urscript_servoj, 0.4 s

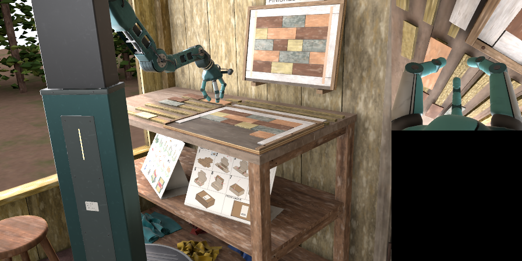R joints 21 31 65 -13 -50 -162, 601 -225 48, 11 -7 -99, -81 57 -13, 49, tips 0 -33 153, 28 16 152, -29 17 152. Torso joints 716. Base. Camera -1157 -704 452, 91 31 -29, 30 -95 -8
servoj([0.3655, 0.5365, 1.1399, -0.2334, -0.8725, -2.8203])
rq_move(170)
set_thumb([0.000, -0.033, 0.153])
set_index([0.028, 0.016, 0.152])
set_middle([-0.029, 0.017, 0.152])
set_torso([0.716])
set_base([0.000, 0.000, 0.0000])

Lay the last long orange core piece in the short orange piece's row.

servoj([0.2810, 0.6819, 0.8464, -0.3020, -0.7375, -2.7228])
rq_move(169)
set_index([0.029, 0.017, 0.153])
set_middle([-0.029, 0.016, 0.152])
set_base([0.000, 0.000, 0.0002])
